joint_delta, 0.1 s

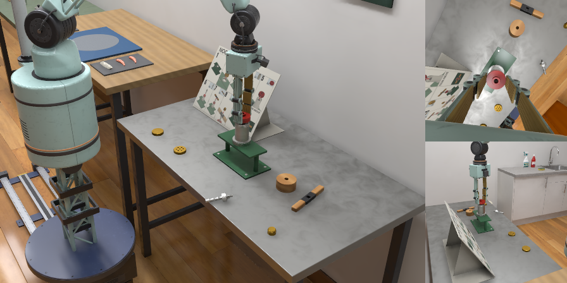R joints 49 41 112 0 28 -165, 500 -538 210, 0 1 -100, -90 -44 0, 58. Torso joints 233. Camera -496 -1828 1030, 48 72 -50, 83 -56 -1

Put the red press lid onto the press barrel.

R500502500500499500480
